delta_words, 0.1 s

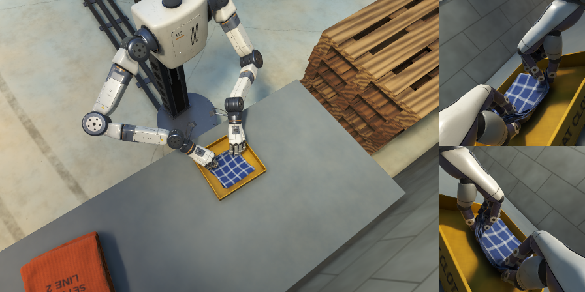R -9 1175 428, 34 93 -16, 84 -37 -40, 1, tips 15 35 126, 25 49 125, 6 52 127, -10 43 56, -22 42 51. L 83 1177 493, 3 93 -37, -7 37 93, 1, tips 16 -41 123, 22 -57 125, 4 -56 125, -12 -52 122, -28 -54 109. Base. Camera 2006, 2 91 40, 100 -2 0

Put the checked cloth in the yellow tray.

R left 1 away 3 tipleft 1 close 1t502527490i497492496m500489493r500500500l501499500 L up 1 away 2 tipaway 1 close 1t501487495i498509497m500504498r500499500l500499500
